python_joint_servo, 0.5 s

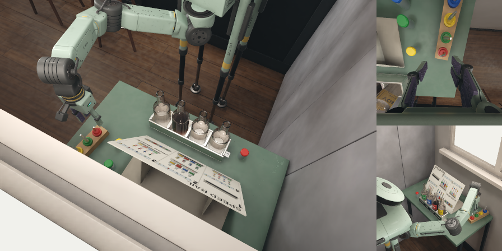R joints 50 106 -78 78 -76 103 22, 794 -90 149, 2 1 -100, 16 -99 -1, 54. Torso joints 573. Base. Camera 932 362 847, -40 -20 -90, -54 84 5
arm.servo_j([0.876, 1.850, -1.368, 1.355, -1.333, 1.794, 0.381])
arm.gripper.move(0.054)
torso.move(0.573)
base.move(0.000, 0.000, 0.000)

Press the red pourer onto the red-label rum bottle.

arm.servo_j([0.853, 1.830, -1.412, 1.312, -1.357, 1.786, 0.355])
